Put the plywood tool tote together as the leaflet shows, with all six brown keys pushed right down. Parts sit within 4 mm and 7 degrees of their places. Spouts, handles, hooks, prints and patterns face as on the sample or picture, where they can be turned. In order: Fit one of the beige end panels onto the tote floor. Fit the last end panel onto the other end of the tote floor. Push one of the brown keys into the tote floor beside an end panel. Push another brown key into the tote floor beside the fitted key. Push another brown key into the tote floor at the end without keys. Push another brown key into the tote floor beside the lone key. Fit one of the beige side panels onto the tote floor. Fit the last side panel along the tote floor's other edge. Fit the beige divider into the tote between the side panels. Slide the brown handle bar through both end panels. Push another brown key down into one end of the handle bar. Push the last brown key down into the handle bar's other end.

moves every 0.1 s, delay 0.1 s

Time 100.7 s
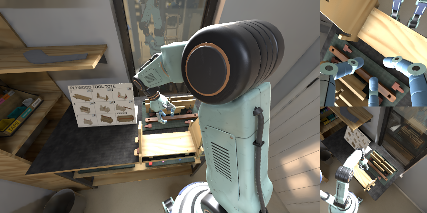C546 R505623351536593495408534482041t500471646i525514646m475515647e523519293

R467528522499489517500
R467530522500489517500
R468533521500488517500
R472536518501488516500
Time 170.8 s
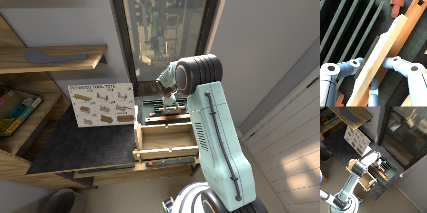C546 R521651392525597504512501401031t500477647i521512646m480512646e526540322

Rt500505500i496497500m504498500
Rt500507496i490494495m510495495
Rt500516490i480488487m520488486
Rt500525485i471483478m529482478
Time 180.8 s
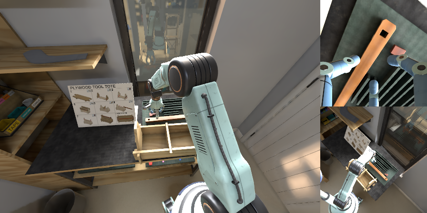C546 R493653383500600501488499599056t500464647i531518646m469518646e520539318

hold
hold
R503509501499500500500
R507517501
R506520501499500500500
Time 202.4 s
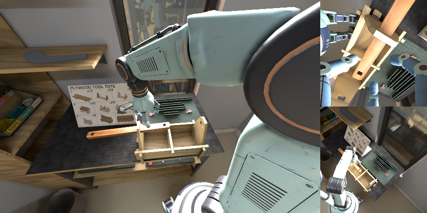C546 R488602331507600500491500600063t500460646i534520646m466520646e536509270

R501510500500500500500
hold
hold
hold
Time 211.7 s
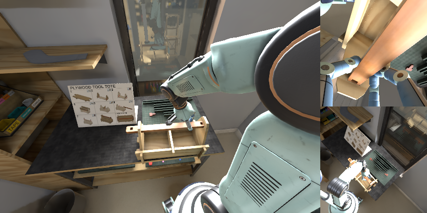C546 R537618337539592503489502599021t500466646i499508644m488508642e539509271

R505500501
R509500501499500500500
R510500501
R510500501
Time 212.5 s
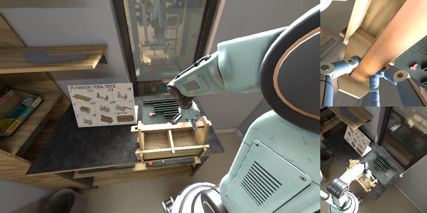C546 R543619337539592502489503599021t500466646i499507644m488508642e540508271

R499500500
R496500500
hold
hold
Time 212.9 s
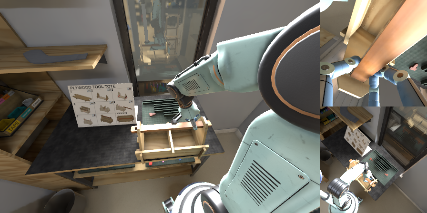C546 R542619337539592501489504599021t500466646i499507644m488508642e540509271

hold
Rt500511497i495491495m504497498
Rt500501500i499500500m501500500
Rt500498500i502501500m498501500
Rt500496500i504502500m497502500
Rt500490499i516506500m489506501
Rt500488499i533515500m485508503
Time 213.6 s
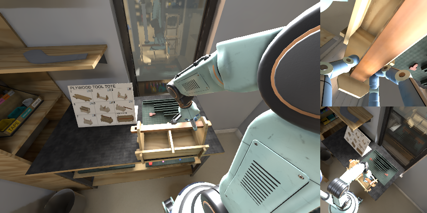C546 R542619337539592501489504599032t500459647i505511645m483511643e540509271

Rt500495500i528510502m486507504
Rt500503500i518505501m490505502
Rt500508500m495503501
Rt500508500m497502500
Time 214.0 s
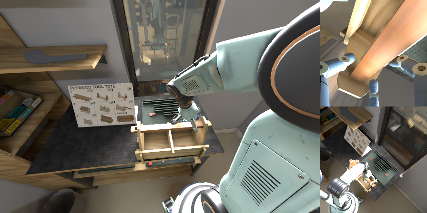C546 R542619337539592501489504599061t500457646i532520646m469518646e540509271

R498495499i501499500
R495487499t500502500
R492481500
R490477500
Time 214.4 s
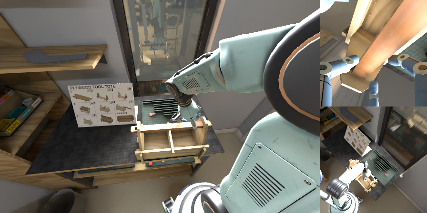C546 R540614337539592501489504599060t500462646i533519646m468519646e541508269

R490478500
R492482500
R495489500
hold
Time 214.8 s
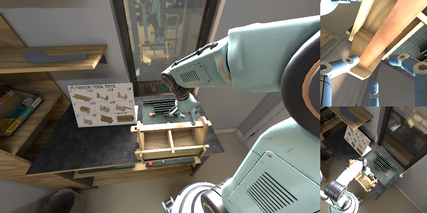C546 R537606337539592501489504599060t500462646i533519646m468519646e542507266

hold
hold
R496502504499496499500t500504500i496498500m503498500
R490503509497492497500
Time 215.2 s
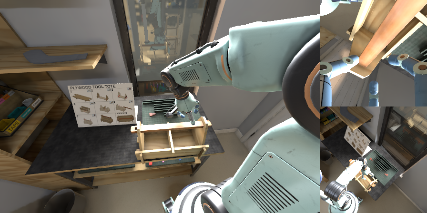C546 R536606338540592501487504599058t500463646i532518646m468519646e541508267

R484505514495489496500t500504500m503498500
R481507518493486496500t500501500i500500501m500499500
R479509520493484496500t500507498i491495497m509494497
R479510521493484495500t500502500i498499500m502499500
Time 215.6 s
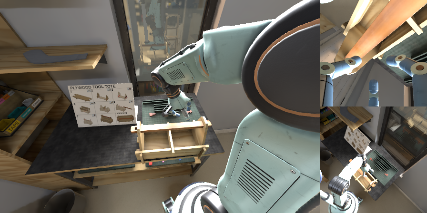C546 R529609345545589501468515594048t500468646i528516646m472516645e535510277

R478511520493484495500t500508498i490494497m510495498
R477512520492484495500t500498501i502501501m498501501
R478513520493484495500m497502501
R478514520493484494500i505503502
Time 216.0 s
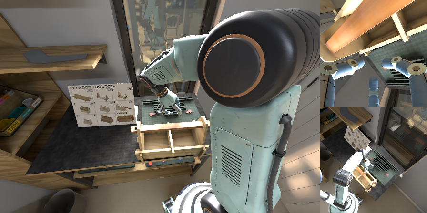C546 R519614354552586503449528581043t500470646i525514646m475515645e527516289

R478514520493484494500m498501501
R476516520492484494500
R477516520492484494500
R477516520493484494500
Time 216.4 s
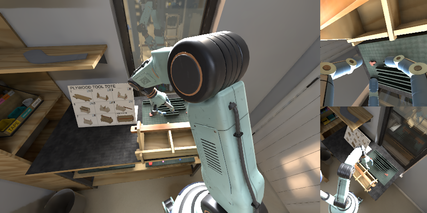C546 R510620363558581506435543563047t500468646i527516647m473516646e517525299

R477516519493485494500
R477516519492485494500
R477516520492485493500
R477517519493485493500
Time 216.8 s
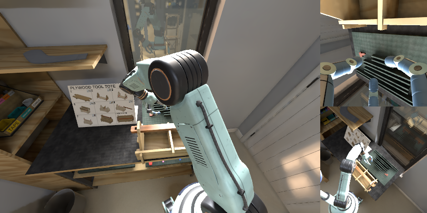C546 R500627371564576510428556541047t500468646i527516647m473516646e506536307

R477517519493485493500
R476517519493485492500
R476518519492485492500
R478518518493485492500
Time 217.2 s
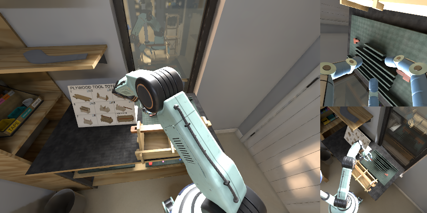C546 R490634380570570516429568518047t500468646i527516647m473516646e497549313

R478518516493485492500
R479519513493486492500
R480519511493486492500
R480520509493485492500
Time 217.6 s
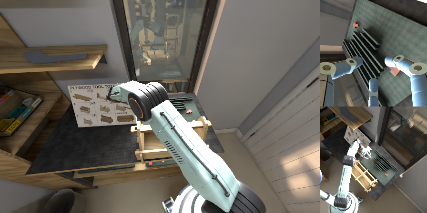C546 R480642386574563524436577494047t500468646i527516647m473516646e489564316

R482521508493486493500
R485522506494489494500
R491522504496493496500
R496518502499497498500
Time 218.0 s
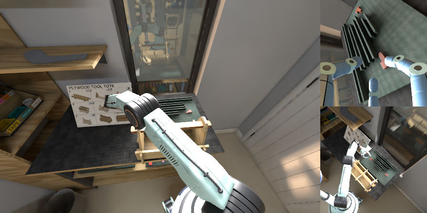C546 R474651389575559531446581478047t500468646i527516647m473515646e483575317

R499511501
hold
hold
hold
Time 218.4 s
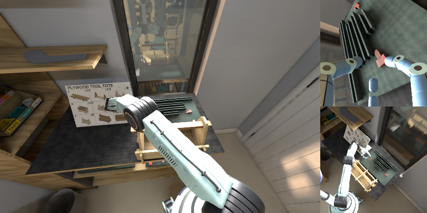C546 R474654389575558531446581477047t500468646i527516647m473516646e483577317

hold
R507504502
R513509505
R516511507
R515512506
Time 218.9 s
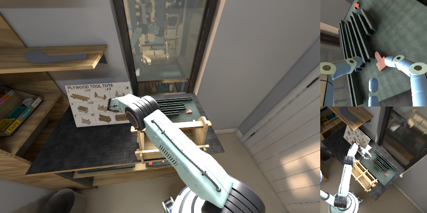C546 R479658392575558531446581478047t500468646i527516647m473516646e485577319

R510512504
R506512502
R504511502
R503509502
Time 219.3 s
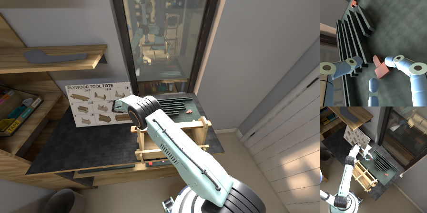C546 R482662393575558531446581478047t500468646i527516647m473516646e486579320

R502506501
hold
Ri500501500
hold
R500499499m500502500
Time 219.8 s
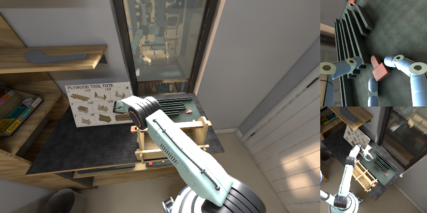C546 R482664393575558531446581478046t500468646i527515646m473515646e486580321

R501492497500500501500
R501482494500500502500
R496471492500499503500
R488468491m500499500
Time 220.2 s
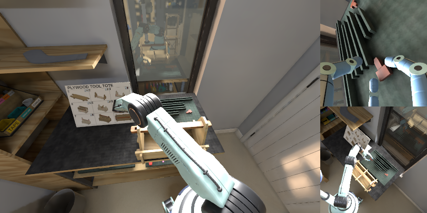C546 R481655390573561532444579477047t500468646i527516646m473516646e487572318

R480478495500501499500
R477493499500501497500
R484506500500501497500
R494511500
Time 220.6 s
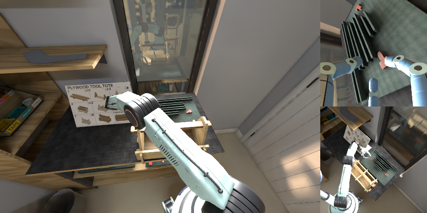C546 R474652389575559531446581478047t500468646i527516646m473516646e483575317

R500508500
hold
R500501500
hold
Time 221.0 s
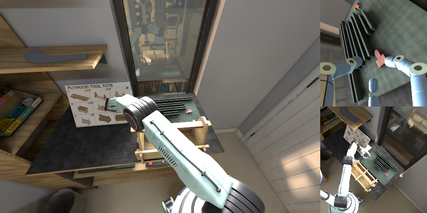C546 R474654389575558531446581478047t500468646i527516646m473516646e483577317

hold
hold
R507504504
R513509506
R516511507
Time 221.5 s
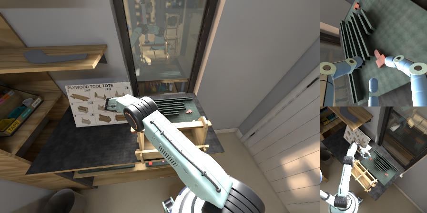C546 R476655390575558531446581478047t500468646i527516646m473516646e484577318

R515511507
R510512505
R506512503
R504511501
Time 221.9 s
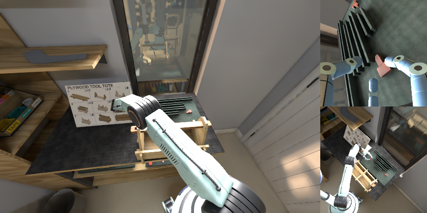C546 R481661393575558531446581478047t500468646i527516646m473516646e486579320

R503510501
hold
R500502500
hold
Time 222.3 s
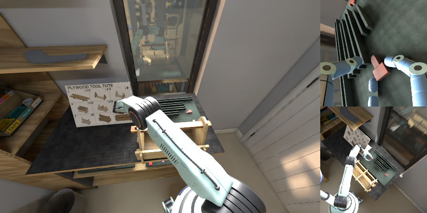C546 R482664393575558531446581478046t500468646i527515646m473515646e486580321

hold
Rt500504500i496499500m504499500
hold
Rt500504500i496499500
Rt500504500i496498500m504498500
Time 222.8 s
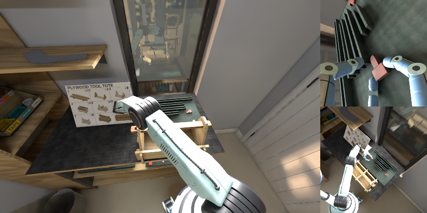C546 R482664393575558531446581478039t500472646i524514646m476514646e486580321

Rt500504500
Rt500502499i496498499m504498499
Rt500505498i491495496m509495496
Rt500509496i485492493m515492493
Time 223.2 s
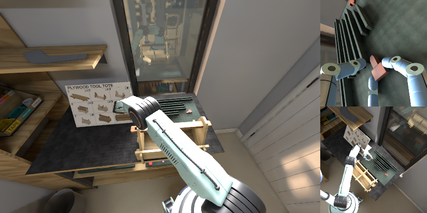C546 R482664393575558531446581478033t500477645i523511646m478511646e486580321

Rt500509496i485493493m515493493
Rt500505498
hold
hold
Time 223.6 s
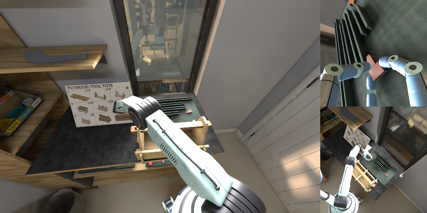C546 R482664393575558531446581478024t500485642i522507645m479507644e486580321

R502496499
R505488497
R508481495
R512476493500500501500
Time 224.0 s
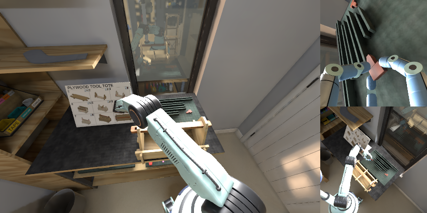C546 R484659392575558531446581478024t500485642i522507645m479507644e487575320

R517474491498500504500
R522473491494501508500
R528472490491503511500
R533473489490504513500
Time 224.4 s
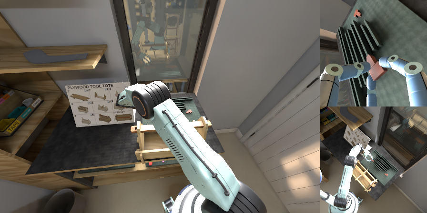C546 R493648388569568526437573473024t500485642i522507645m479507644e496555317

R536473488491504515500
R537473487491504516500
R539473486492504517500
R539474486493504517500
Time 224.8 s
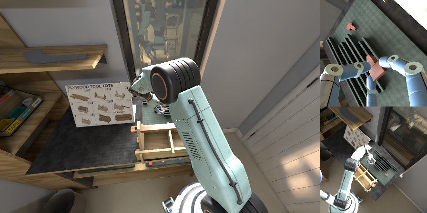C546 R509637382551585514421553469024t500485642i522507645m479507644e514535311

R540473486493505517500
R541473485494505517500
R542473484495505517500
R543473482495505518500
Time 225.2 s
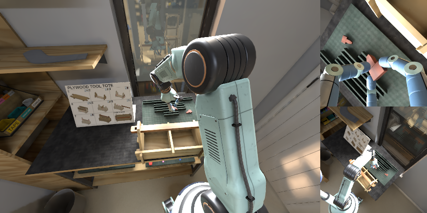C546 R525626375528596504408528471024t500485642i522507645m479507644e531522301

R543474482495506518500
R544474482496506517500
R543475481497505517500
R544474480498505518500
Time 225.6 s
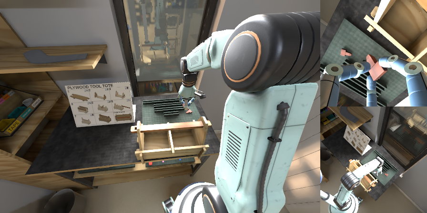C546 R544615366501600498402501478024t500485642i522507645m479507644e543514290

R543476478498505517500
R541479477499504517500
R539483474500504518500
R538487469501503518500
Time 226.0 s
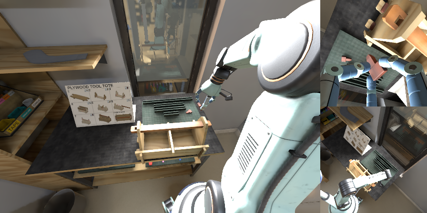C546 R561605356474597498405474485024t500485642i522507645m479507644e551511282

R532493466501502517500
R524497464501502518500
R512501468502502517500
R502504473502501515500
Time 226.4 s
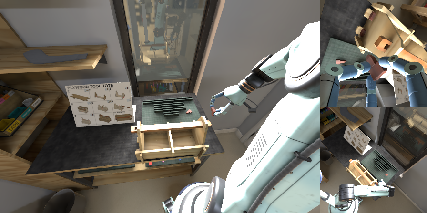C546 R571603342450586503414450487024t500485642i522507645m479507644e555510278

R493504481502501511500
R487503489501500506500
R487501495
hold
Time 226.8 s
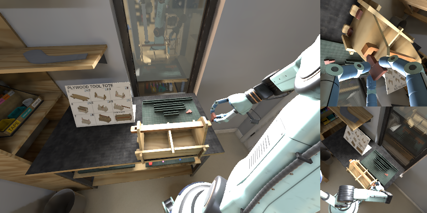C546 R566604336441580505420442486024t500485642i522507645m479507644e555510276

R498500500
hold
hold
hold
R497502500500501504500
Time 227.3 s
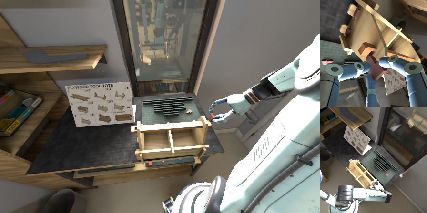C546 R566604336441581504420442486024t500485642i522507645m479507644e555510276

R494505501500501508500
R493507501501501509500
R494507500501502508500
R496507500
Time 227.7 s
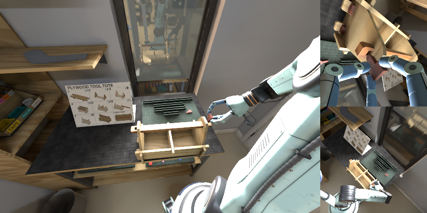C546 R563606336432573506427433487024t500485642i522507645m479507644e558511279

R498508500500500502500
R499508500
R500506500
R500504500
